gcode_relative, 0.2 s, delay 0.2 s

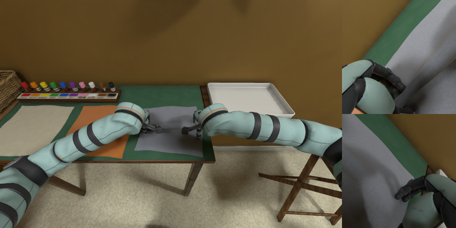R 538 -104 12, 2 0 -100, 100 0 2, 66, tips 12 -5 104, 18 70 105, 3 78 105. L 539 101 12, 1 0 -100, -100 0 -1, 30, tips 12 -18 104, 17 -58 104, 3 -64 104. Base. Head 0 34. Camera 214 0 471, 65 0 -76, 0 -100 0

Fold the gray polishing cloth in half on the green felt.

T1 G91 G1 X-0.3 Y-0.4 Z0.8 A0.0 B0.0 C0.0 S48.8
T1 M100 (index) -0.1 -1.4 -0.4
T2 G91 G1 X-0.5 Y-0.1 Z-0.4 A0.0 B0.0 C0.0 S0.0
T2 M100 (thumb) 0.2 -0.9 0.0
T2 M100 (index) 0.0 2.8 -0.1
T2 M100 (middle) 0.0 3.4 -0.4
